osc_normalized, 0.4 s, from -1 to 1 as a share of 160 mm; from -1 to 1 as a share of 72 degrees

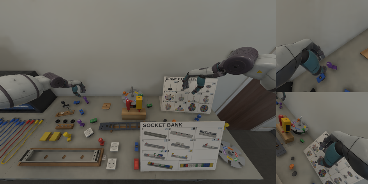R 637 -327 1085, -1 1 -100, 91 42 0, 35, tips 21 30 153, 34 86 155, 9 86 154. L 796 509 898, 1 0 -100, -100 9 -1, 33, tips 21 -32 153, 34 -85 154, 9 -84 154. Base. Head 0 42. Camera 195 0 1457, 74 0 -67, 0 -100 0

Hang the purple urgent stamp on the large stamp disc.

[0.000, 0.000, 0.000, 0.000, 0.000, 0.000, 0.40, 0.000, 0.000, 0.000, 0.000, 0.000, 0.000, 0.000, 0.000, 0.000, -0.007, -0.074, -0.134, 0.000, 0.000, 0.000, 0.45, 0.000, 0.000, 0.000, 0.000, 0.000, 0.000, 0.000, 0.000, 0.000, 0.000, 0.000, 0.000, 0.000, 0.000]
